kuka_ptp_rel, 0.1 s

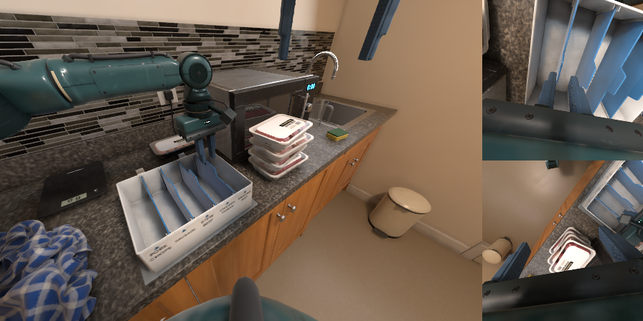R joints 158 15 -129 71 -27 104 -140, 401 -114 1314, 0 0 -100, 0 100 0, 110. L joints 113 28 -100 89 110 -91 -77, 481 104 1069, 0 -1 -100, -68 73 -1, 21. Torso joints 382. Base. Head 1 37. Camera 116 2 1325, 80 2 -60, 2 -100 0

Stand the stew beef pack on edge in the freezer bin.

R: PTP_REL {A1 0.02, A2 -0.03, A3 0.02, A4 -0.10, A5 0.02, A6 0.09, A7 -0.01}
L: PTP_REL {A1 1.86, A2 1.53, A3 -1.23, A4 1.73, A5 1.21, A6 0.31, A7 4.59}
L: GRIP(24.5)
